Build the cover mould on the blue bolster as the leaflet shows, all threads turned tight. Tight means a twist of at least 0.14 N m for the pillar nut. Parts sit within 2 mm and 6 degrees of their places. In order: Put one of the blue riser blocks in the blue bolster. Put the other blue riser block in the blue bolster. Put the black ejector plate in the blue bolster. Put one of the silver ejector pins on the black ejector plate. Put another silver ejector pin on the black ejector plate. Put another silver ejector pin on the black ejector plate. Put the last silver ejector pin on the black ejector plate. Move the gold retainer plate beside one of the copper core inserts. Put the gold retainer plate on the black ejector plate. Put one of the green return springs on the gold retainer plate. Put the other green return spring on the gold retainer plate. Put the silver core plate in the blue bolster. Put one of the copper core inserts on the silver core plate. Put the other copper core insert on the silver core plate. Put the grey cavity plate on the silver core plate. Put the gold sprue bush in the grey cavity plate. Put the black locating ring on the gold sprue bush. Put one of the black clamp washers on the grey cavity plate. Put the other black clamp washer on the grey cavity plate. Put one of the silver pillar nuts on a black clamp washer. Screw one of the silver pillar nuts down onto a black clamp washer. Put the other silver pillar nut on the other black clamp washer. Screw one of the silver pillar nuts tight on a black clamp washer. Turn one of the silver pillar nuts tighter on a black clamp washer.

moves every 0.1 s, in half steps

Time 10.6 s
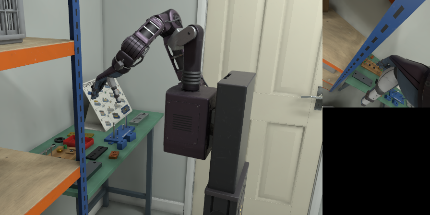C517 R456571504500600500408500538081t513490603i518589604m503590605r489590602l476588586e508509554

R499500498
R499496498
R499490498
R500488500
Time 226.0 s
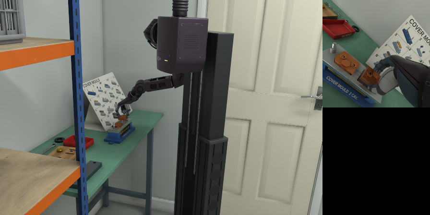C517 R452640661500600500404500528033t512517604i520562605m505562606r492536547l482535543e538575648

hold
Rt502518496
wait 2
R499498498504502501500
R499500498
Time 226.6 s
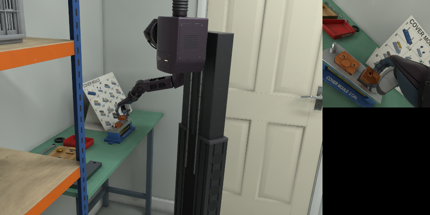C517 R452640661500600501404499528033t512517604i520562605m505562606r492536547l482535543e538576647

R499504498502500501500
R499508498
R499512496
R499514496
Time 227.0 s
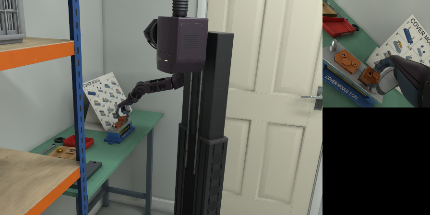C517 R452642661499600502404499528033t512517604i520562605m505562606r492536547l482535543e538577646

R499514498
R499510498
hold
hold
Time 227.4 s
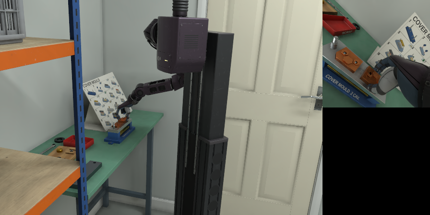C517 R452644661499600502404498528033t512517604i520562605m505562606r492536547l482535543e537578645

R499502498t502514497i500493499m500493498
Rt500505500i500498500m500498500
Rt500499500i500501500m500501500
Rt500497500i500503500m500503500
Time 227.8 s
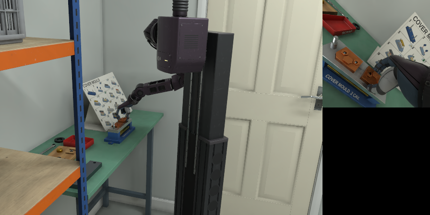C517 R452645661499600502404498528034t512516605i520563605m505563606r492536547l482535543e537578645

Rt500495500i500505500m500505500
Rt500492500i500508500m500508500r500500503l500500501
Rt500491500i500505500m500506500r500499503l501498505
Rt501496500r500498506
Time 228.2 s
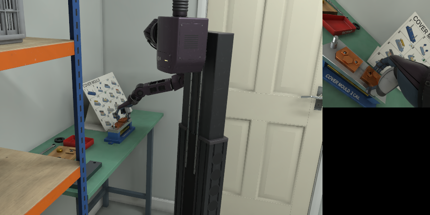C517 R452645661499600502404499528048t512509605i520570605m505569606r492536549l482535544e537578645

R499500496t501500500r500499504l500500502
Rm500500499l500500501
Rt500501500r500500502l500500501
Rm500499500l500499502
hold
R499498498r500500501
